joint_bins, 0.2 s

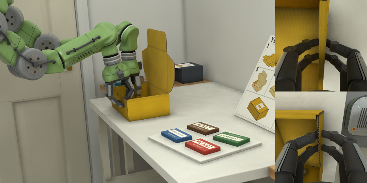R joints -22 -23 54 75 136 120 -19, 454 -66 54, 17 0 -99, -99 1 -17, 0, tips 19 -6 144, 18 6 142, -18 5 142, -18 -7 143. L joints -12 12 25 65 135 126 55, 543 104 32, 1 0 -100, 3 100 0, 5, tips 19 11 143, 18 -10 143, -18 -10 143, -18 11 143. Torso joints 799. Base. Camera 10 -1593 467, 30 92 -23, 94 -33 -7

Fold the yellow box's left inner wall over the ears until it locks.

128 128 128 128 128 128 128 0 128 128 128 128 128 128 128 128 128 128 128 128 128 128 126 128 130 125 130 15 128 131 130 128 123 129 128 124 130 128 132 130 128 128 128 128
